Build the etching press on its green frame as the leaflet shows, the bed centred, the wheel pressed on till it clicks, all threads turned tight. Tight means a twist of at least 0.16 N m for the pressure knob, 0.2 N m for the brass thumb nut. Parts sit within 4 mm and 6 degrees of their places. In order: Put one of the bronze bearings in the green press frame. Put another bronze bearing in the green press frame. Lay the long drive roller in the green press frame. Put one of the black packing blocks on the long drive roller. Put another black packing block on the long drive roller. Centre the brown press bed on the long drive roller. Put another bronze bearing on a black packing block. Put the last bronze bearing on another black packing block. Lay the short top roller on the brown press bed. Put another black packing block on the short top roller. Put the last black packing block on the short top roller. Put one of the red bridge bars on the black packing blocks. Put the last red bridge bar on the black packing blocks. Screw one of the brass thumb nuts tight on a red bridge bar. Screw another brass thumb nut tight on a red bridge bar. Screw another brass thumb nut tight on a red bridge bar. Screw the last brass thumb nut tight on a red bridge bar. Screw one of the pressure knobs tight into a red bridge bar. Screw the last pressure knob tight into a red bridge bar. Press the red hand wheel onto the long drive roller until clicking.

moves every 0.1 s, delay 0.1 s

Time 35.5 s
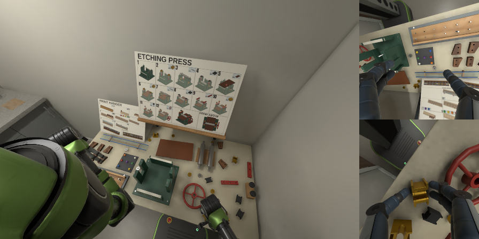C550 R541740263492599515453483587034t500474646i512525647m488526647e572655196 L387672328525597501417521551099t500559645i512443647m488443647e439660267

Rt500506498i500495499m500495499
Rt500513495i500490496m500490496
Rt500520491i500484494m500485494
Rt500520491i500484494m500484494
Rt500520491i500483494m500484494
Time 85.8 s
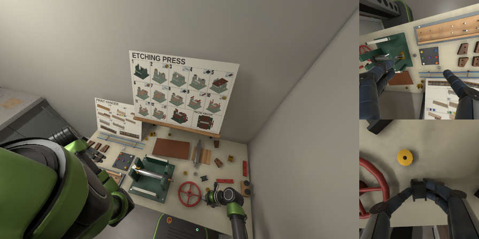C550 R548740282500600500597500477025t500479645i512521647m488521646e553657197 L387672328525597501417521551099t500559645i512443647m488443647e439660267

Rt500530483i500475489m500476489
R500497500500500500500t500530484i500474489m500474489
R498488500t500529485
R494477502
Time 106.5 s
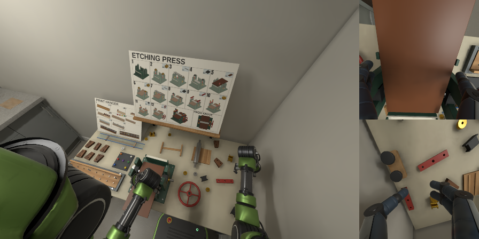C550 R598714317493600503410492542043t500470645i512530647m488530646e561660240 L449714298497600502403497525126t500584640i512407635m488407635e433650214

L485498444495504499500t500504497i500502501m500502501
L483500437495505499500i500507504m500507504
L483502438495505499500t500499500
L485505446i500504502
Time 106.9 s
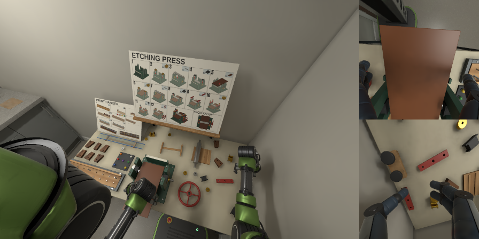C550 R598714317492600503410492542043t500470645i512530647m488530646e561660240 L445713283498600497404499529126t500593634i512406633m488406634e424641204

L489510461497502500500
L492513474t500500501i500501501
L496512486
hold
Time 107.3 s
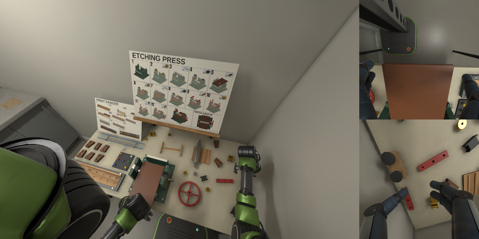C550 R598714317493600503410492542043t500470645i512530647m488530646e562660241 L441716268498600494405500533126t500592634i512409636m488409635e410632201

hold
hold
hold
hold
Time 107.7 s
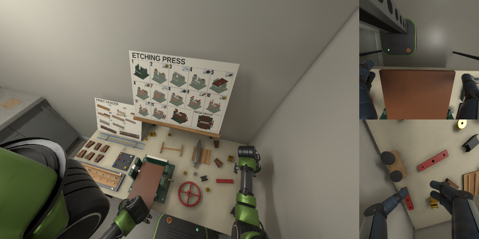C550 R598714317493600503410492542043t500470645i512530647m488530646e562660240 L440717266498600493405500533126t500592635i512409636m488409635e407631202

Lt500491505i500509506m500509506
Lt500491506i500512508m500512509
Li500506504
Lt500495503i500505503m500505503
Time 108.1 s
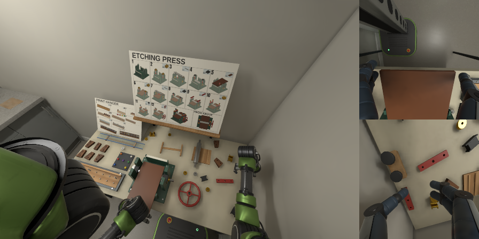C550 R598714317493600503410492542043t500470645i512530647m488530646e562660240 L440717266498600493405500533126t500586639i512416640m488415640e407631202

L500500499t500498501i500501501m500504502
Lt500491504i500507503m500509504
Lt500482507i500513505m500516506
Lt500477508i500517506m500520507
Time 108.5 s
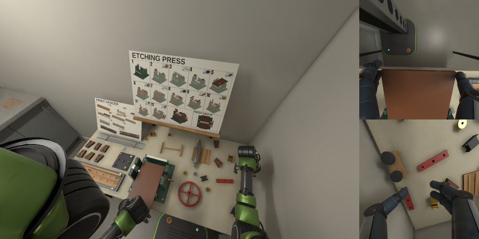C550 R598714317493600503410492542043t500470645i512530647m488530646e562660240 L440717266498600493405500533126t500582641i512421643m488418642e407631202

Lt500480507i500512504
Lt500484506i500506502m500519507
L501499499t500490504i500498500m500516507
Lt500494503i500494498m500514506
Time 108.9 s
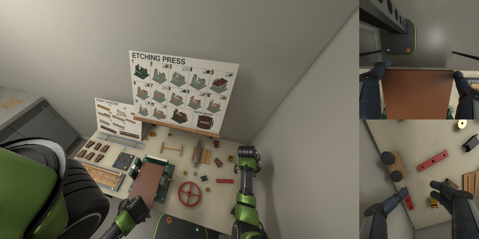C550 R598714317493600503410492542043t500470645i512530647m488530646e562660240 L440717266497600493405500532126t500579643i512436649m488417642e407631203

Lt500496502i500492498m500512506
L501499499t500497502i500493498m500511505
L501499502t500498501i500494498m500510504
L502499508t500498501m500509504
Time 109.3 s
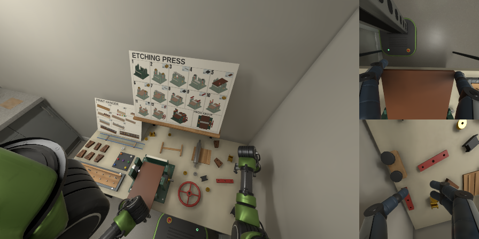C550 R598714317493600503410492542043t500470645i512530647m488530646e562660240 L440717266498600493405500532126t500581642i512428647m488417642e406631203

L504499514i500497498m500508503
L505499517m500506503
L504499515i500498499
L503499510t500497502
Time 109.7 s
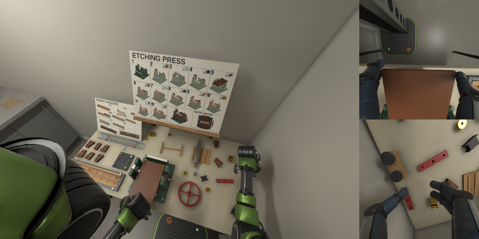C550 R598714317493600503410492542043t500470645i512530647m488530646e562660240 L442717270498600493405500533126t500582641i512425645m488419643e414634200

hold
Lt500496502
Lt500495503i500501501m500506503
Lt500496502
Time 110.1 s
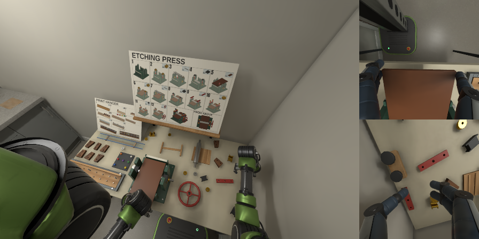C550 R598714317493600503410492542043t500470645i512530647m488530646e561660240 L442717272498600493405500533126t500583642i512423645m488419643e417636200

L500500500m500506502
L501502501t500497501i500499500
L502505503
L503506507
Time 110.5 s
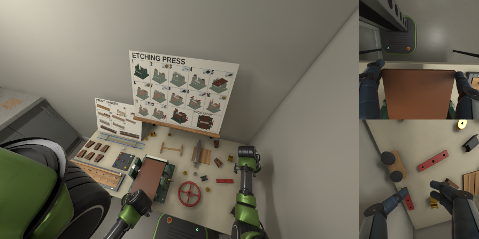C550 R598714317493600503410492542043t500470645i512530647m488530646e562660240 L442717272497600493405500533126t500582642i512423645m488419643e417636200

L503505511m500505503
L504503514t500497502
L504500516
L505497517
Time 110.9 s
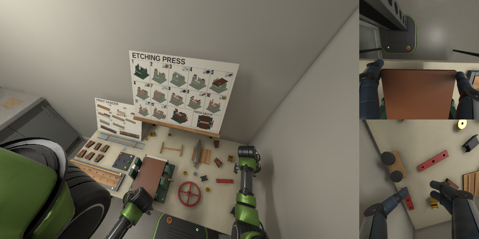C550 R598714317493600503410492542043t500470645i512530647m488530646e562660241 L443718276498600493405500532126t500583641i512422645m488417642e420638202

L505496519
L507496523501500499500
L508497528t500496502
L508497528i500501500
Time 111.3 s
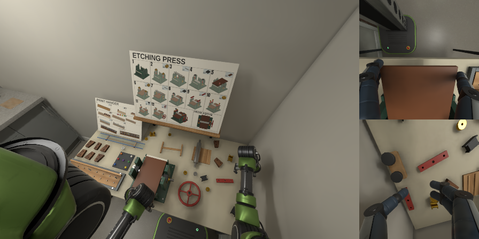C550 R598714318493600503410492542043t500470645i512530647m488530646e562660242 L444718279497600492406500535126t500583641i512421645m488417643e424641204

hold
R501502505 L503501511m500503501
hold
hold
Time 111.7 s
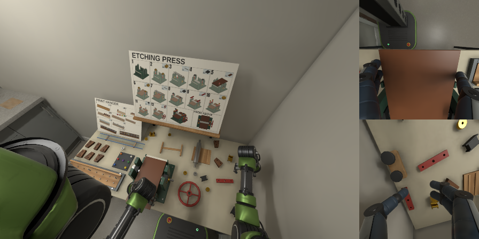C550 R598714317492600503410492542043t500470645i512530647m488530646e561660240 L445717285498600493406500534126t500583641i512418643m488420644e428644205

R499498497501500500500
hold
hold
R500500500 L498500492
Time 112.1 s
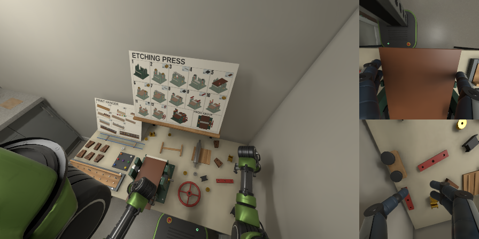C550 R598714317492600504410492542043t500470645i512530647m488530646e562660240 L446717286498600494406500533126t500583641i512419643m488420643e429644207

L496500484
L494500477
L493500473
L493500474
